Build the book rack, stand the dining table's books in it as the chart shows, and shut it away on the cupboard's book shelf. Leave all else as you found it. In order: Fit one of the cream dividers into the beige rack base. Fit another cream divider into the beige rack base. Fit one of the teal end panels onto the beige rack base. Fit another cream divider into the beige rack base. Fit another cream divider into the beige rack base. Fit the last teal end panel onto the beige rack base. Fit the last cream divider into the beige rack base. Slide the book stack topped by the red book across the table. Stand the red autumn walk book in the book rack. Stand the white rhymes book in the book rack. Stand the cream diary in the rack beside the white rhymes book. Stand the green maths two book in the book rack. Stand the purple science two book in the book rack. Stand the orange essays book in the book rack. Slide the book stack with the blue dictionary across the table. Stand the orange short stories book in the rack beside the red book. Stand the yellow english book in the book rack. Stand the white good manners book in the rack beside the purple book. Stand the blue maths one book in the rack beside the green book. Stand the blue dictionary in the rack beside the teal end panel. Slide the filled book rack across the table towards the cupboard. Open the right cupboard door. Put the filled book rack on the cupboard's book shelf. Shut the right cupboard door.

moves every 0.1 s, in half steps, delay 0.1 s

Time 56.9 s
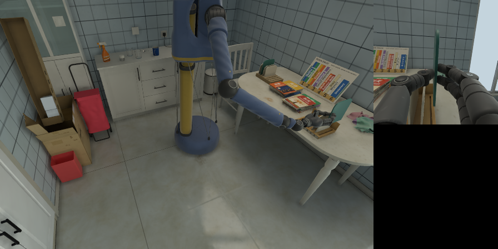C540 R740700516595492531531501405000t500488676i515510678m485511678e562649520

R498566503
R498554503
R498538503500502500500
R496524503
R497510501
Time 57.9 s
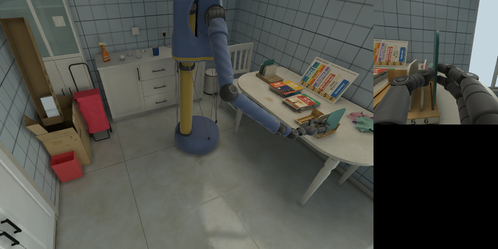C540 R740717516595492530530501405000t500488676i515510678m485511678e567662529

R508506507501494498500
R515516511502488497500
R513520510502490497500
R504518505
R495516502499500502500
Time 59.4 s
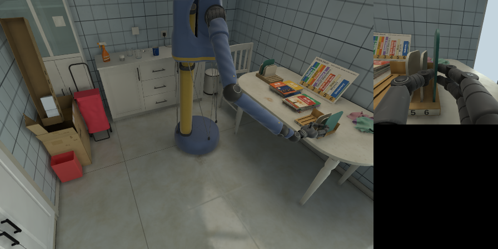C540 R742725517593498536536501407000t500488676i515510678m485510678e572661530

Rt500504499i500496499m500496499
Rt500499500i500501500m500501500
Rt500498500i500502500m500502500
Rt500497499i500503499m500503499
Rt500496499i500505499m500505499
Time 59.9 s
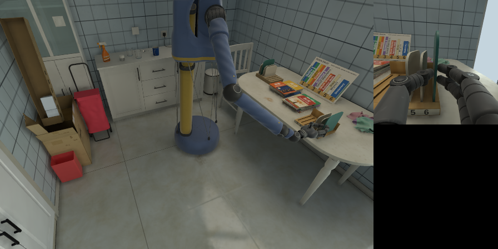C540 R742725517593498536536501407005t500485677i515512678m485513678e572661529

Rt500496500i500505500m500505500
hold
hold
hold
R491496500
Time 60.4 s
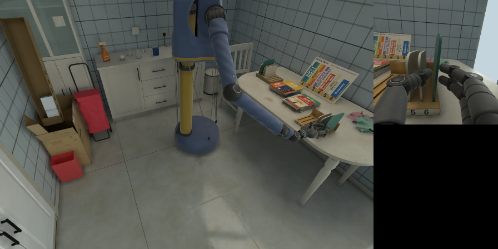C540 R742725517593498536536501407014t500481676i515517678m485517678e572661529

R468494491
R445494492
R433492522
R436488560
R443488589
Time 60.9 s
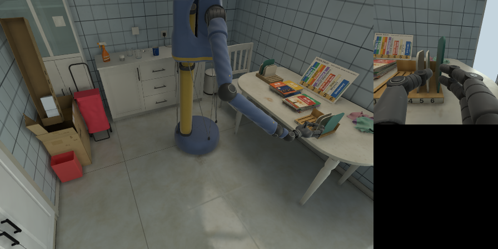C540 R733724517594499535535501406014t500481676i515517678m485518678e563659527

R448486600
R451488603
R453488604
R451488603e463492497
R451486603e466490495
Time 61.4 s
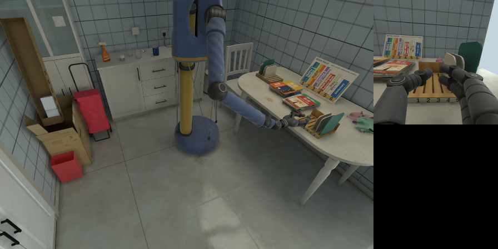C540 R718722545594499535535501406014t500481676i515517678m485518678e547656524

R452486601e469494498
R454488605e470502504
R460488608e475506507
R466492609500496500500e483514509
R479494610500494500500e493520512
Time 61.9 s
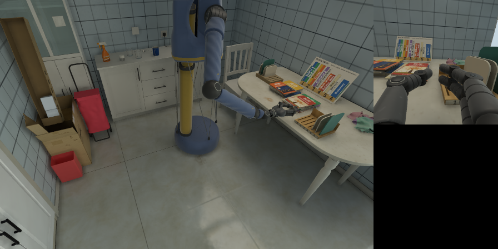C540 R706719572594499535535501406014t500481676i515517678m485518678e538653523

R487496612500494500500e503526515
R493496613497494501500
R496498613497494501500
R498498614499492502500
R498498614499492502500e514536524
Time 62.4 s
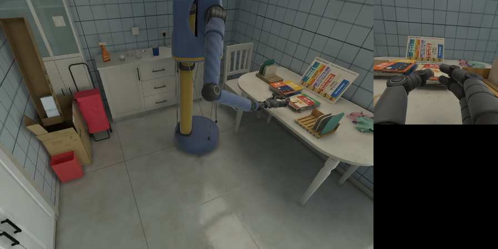C540 R703719601592500539539500408014t500481676i515517678m485518678e538660527

R496498613499494502500e518536526
R498496614499494502500
R495498614499494502500
R498498614499494502500
R496498613499492502500e521544537
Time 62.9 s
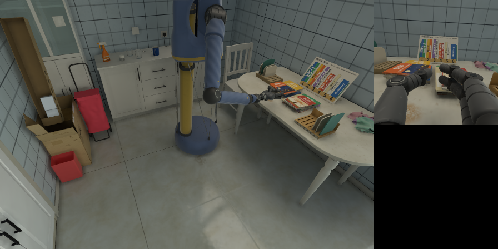C540 R703719630590502544544500410014t500481676i515517678m485518678e541672536

R499498612497492501500e525542537
R496498613497494501500e525544542
R495498614498494503500
R496498613498494503500
R499498612499494502500
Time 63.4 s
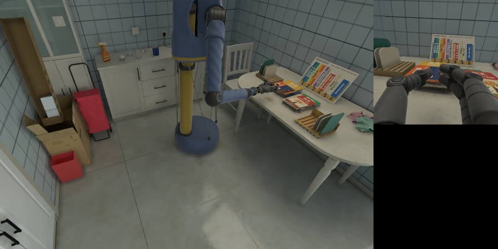C540 R702719660587504548548500412014t500481676i515517678m485518678e547685548

R498498614499494502500e527544554
R497498611499494502500e530540553
R497498604499494502500
R496498592499494502500
R497498563
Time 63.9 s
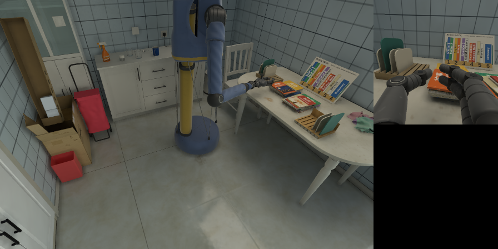C540 R702719686585505552552500415014t500481676i515517678m485518678e553698564

R498496531
hold
hold
R499498502
hold
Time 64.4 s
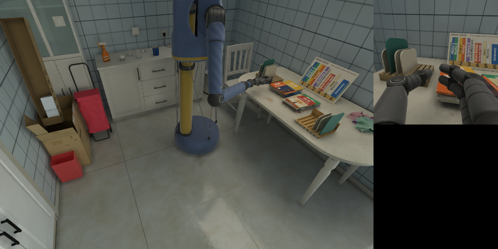C540 R701719694585505553553500415014t500481676i515517678m485518678e554701570

hold
R499500502
hold
hold
R499498511
R498498549499498502500
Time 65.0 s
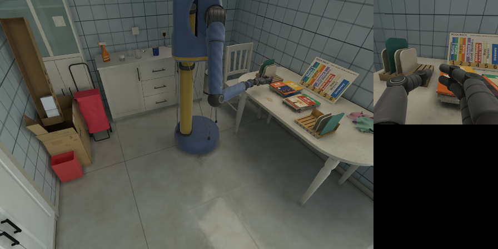C540 R702720694585505553553500415014t500481676i515517678m485518678e555701570

R497500590499494502500e527528550
R497502611497494501500e533534564
R499502612497496501500e531534571
R499506603499496502500
R499512587
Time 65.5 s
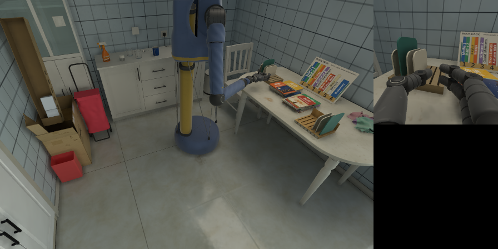C540 R701720715583507556556499417014t500481676i515517678m485518678e560709584

R499514571
R500514557
R501508542
R499506530
R499502518
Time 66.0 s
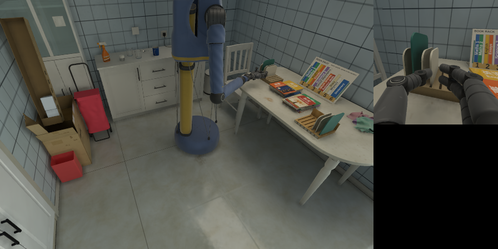C540 R702724733582507557557500418014t500481676i515517678m485518678e563715599

R500500509
hold
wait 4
R497498501
hold
hold
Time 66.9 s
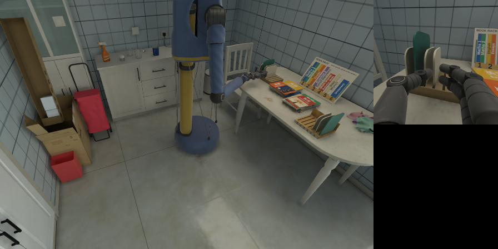C540 R702724735582507557557500418014t500481676i515517678m485518678e563715601

hold
R508498509e513500505
R519500520e523504515
R526500524e527504522
R525500525e524504523
R526496524e526504524
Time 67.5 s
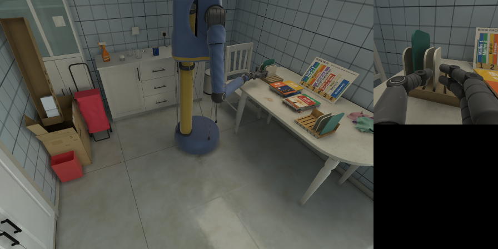C540 R704725738582507557557500418014t500481676i515517678m485518678e566716603

R522498522e522504522
R513498514e513502514
Re506500506
hold
Rt500502501i500496500m500496500
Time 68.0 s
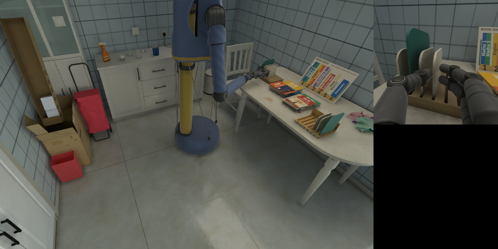C540 R710725742582507557557500418013t500482676i515517678m485518678e570717608

Rt500504500i500495500
Rt500504500i500495500m500495500
R499498502t500505500i500495500m500495500
Rt500504500i500495500m500495500
Rt500501500i500499500m500499500
